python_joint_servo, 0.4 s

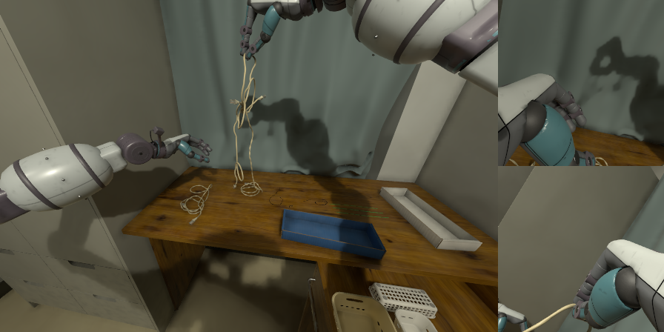R joints 138 18 -69 67 122 -53 -23, 801 172 725, 15 55 -82, 21 79 57, 0, tips 20 49 153, 25 63 155, 6 61 153. L joints 86 74 -49 105 74 -29 66, 821 357 372, 40 -72 -57, -92 -33 -22, 44, tips 21 -26 153, 30 -90 155, 6 -90 155. Torso joints 409. Base. Head 14 26. Camera 235 22 632, 87 22 -44, 24 -97 0
right.servo_j([2.405, 0.318, -1.201, 1.167, 2.133, -0.931, -0.394])
right.gripper.move(0.000)
right.move_thumb(0.020, 0.049, 0.153)
right.move_index(0.025, 0.063, 0.155)
right.move_middle(0.006, 0.061, 0.153)
left.servo_j([1.493, 1.285, -0.853, 1.839, 1.299, -0.511, 1.154])
left.gripper.move(0.044)
left.move_thumb(0.021, -0.026, 0.153)
left.move_index(0.030, -0.090, 0.155)
left.move_middle(0.006, -0.090, 0.155)
torso.move(0.409)
base.move(0.000, 0.000, 0.000)
head.move(0.247, 0.450)

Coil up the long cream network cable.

right.servo_j([2.405, 0.319, -1.199, 1.167, 2.134, -0.934, -0.394])
right.move_thumb(0.024, 0.073, 0.143)
right.move_index(0.028, 0.045, 0.147)
right.move_middle(0.007, 0.057, 0.150)
left.servo_j([1.448, 1.161, -0.817, 1.796, 1.122, -0.425, 1.338])
